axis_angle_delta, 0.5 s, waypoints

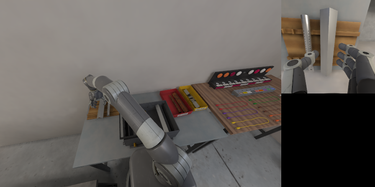R 646 436 60, 0 5 -100, 1 100 5, 60, tips 0 -43 175, 30 41 178, 0 41 178, -30 41 178. Base. Camera 20 143 789, 68 -12 -72, -18 -98 0

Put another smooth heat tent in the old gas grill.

position: 0.2 -0.1 -4.3; rotation: 0.99 -0.17 -0.01 1.5; gripper: 6.1; thumb: 0.0 0.0 0.0; index: 0.0 0.0 0.0; middle: 0.0 0.0 0.0; ring: 0.0 0.0 0.0
base: 0.0 0.0 0.0
